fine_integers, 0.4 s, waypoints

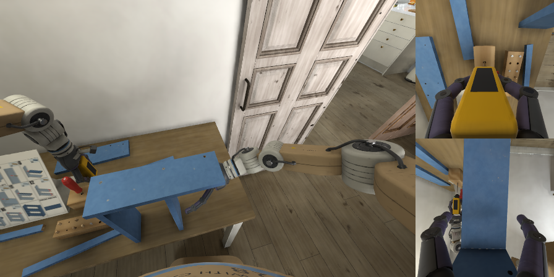R 340 64 243, -22 91 -34, -97 -23 0, 124, tips 0 -71 146, 0 70 147. L 438 443 192, -1 -1 -100, -96 -29 1, 34, tips 0 25 145, 0 -26 146. Base. Camera 95 -1 767, 66 -2 -75, -4 -100 0
34049,6365,24276,-16619,13147,11637,12447,0,-7085,14594,0,7021,14683,43809,44269,19195,25103,-18680,26,3445,0,2535,14490,0,-2571,14558,0,0,0

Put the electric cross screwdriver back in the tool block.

34055,6353,24273,-16608,13137,11646,12455,0,-7141,14615,0,7029,14676,43823,44254,17353,25098,-18685,31,1990,0,-1145,12622,0,2552,11363,-2,1,0
